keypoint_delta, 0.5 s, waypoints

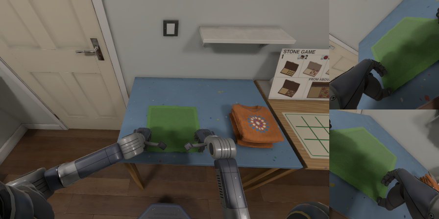R 168 639 313, -1 100 0, -2 0 100, 40, tips 15 20 124, 24 74 125, 6 74 125, -10 40 66, -21 39 59. L -87 640 320, -1 100 0, -9 0 -100, 40, tips 15 -19 124, 24 -74 125, 6 -74 125, -10 -40 66, -21 -40 59. Base. Camera 1460, 0 77 64, 100 0 0

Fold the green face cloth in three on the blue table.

R501506500499501495499501504t500500500i500500500m500501500r500500500l500500500 L500504500499499495500499504t500500500i500500500m500500500r500500500l499500500 B500500500
